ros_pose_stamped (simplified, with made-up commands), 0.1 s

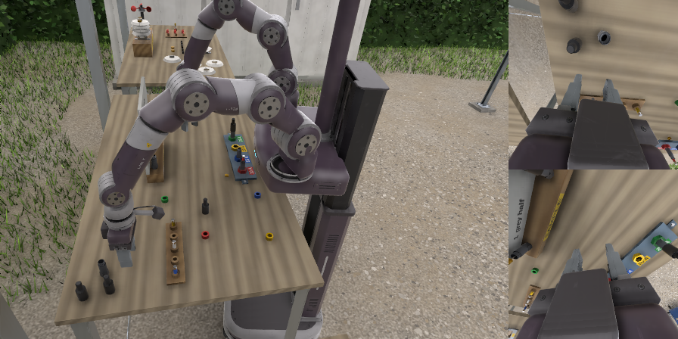R 397 -241 142, 0 0 -100, -57 -82 0, 46. L 483 358 84, 1 0 -100, 11 -99 0, 42. Base. Camera 222 952 815, -6 -80 -59, -100 2 8
right_pose: {position: {x: 0.3974, y: -0.2413, z: 0.1420}, orientation: {x: 0.954, y: -0.301, z: -0.002, w: 0.000}}
right_gripper: {position: 0.0463}
left_pose: {position: {x: 0.4829, y: 0.3583, z: 0.0844}, orientation: {x: 0.999, y: 0.054, z: 0.003, w: 0.001}}
left_gripper: {position: 0.0423}
base: {forward: 0.0000, left: 0.0000, turn_left: 0.000}

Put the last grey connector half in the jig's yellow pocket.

right_pose: {position: {x: 0.3953, y: -0.2337, z: 0.1403}, orientation: {x: 0.954, y: -0.301, z: -0.002, w: 0.000}}
left_pose: {position: {x: 0.4918, y: 0.3584, z: 0.0855}, orientation: {x: 0.999, y: 0.054, z: 0.003, w: 0.001}}
base: {forward: -0.0002, left: -0.0002, turn_left: 0.000}
